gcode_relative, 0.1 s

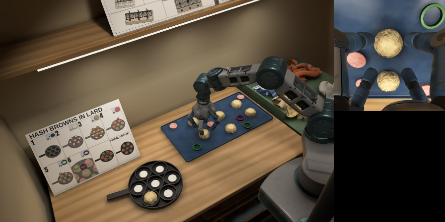R 569 158 71, 0 0 -100, 71 71 0, 65, tips 0 -42 158, 42 0 158, 0 42 157, -42 0 158. Base. Camera -227 685 1024, 69 -30 -66, -47 -88 -9

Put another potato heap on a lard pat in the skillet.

G91 G1 X-0.3 Y-0.4 Z-9.5 A0.0 B0.0 C0.0 S65.4
